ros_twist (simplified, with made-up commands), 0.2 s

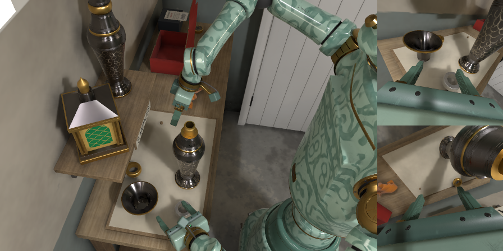R 525 -116 1045, 24 9 -97, 9 99 11, 82. L 493 145 877, 63 -65 -43, -72 -69 0, 80. Base. Camera 397 535 1816, 9 -61 -78, -98 -17 2

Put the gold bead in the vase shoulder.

right_twist: {linear: {x: 0.043, y: -0.078, z: -0.138}, angular: {x: -0.33, y: -0.49, z: 1.78}}
right_gripper: {position: 0.082}
left_twist: {linear: {x: 0.168, y: 0.108, z: -0.009}, angular: {x: 0.00, y: 0.00, z: -0.37}}
left_gripper: {position: 0.080}
cmd_vel: {linear: {x: 0.000, y: 0.000}, angular: {z: 0.00}}
